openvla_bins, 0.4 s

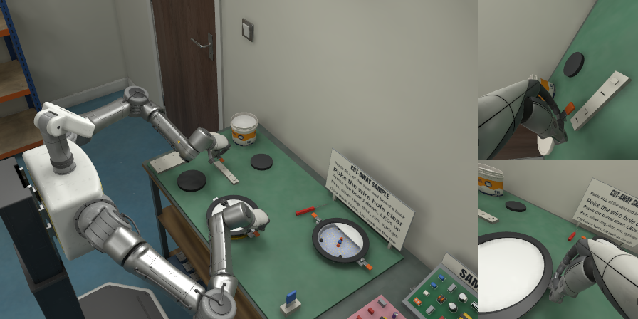R 47 259 1725, -14 61 78, 83 -35 43, 2, tips 18 38 122, 19 64 123, 7 48 68, -11 46 60. L -94 -19 2019, -21 45 87, -82 41 -40, 2, tips 18 -37 121, 19 -63 123, 7 -48 68, -11 -47 60. Base. Camera 1402, 0 -75 -66

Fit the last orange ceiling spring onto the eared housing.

128 128 128 128 128 128 0 128 128 128 127 128 129 128 128 128 128 128 128 123 135 108 128 189 181 0 128 128 128 128 128 128 128 128 128 128 128 128 128 128 128
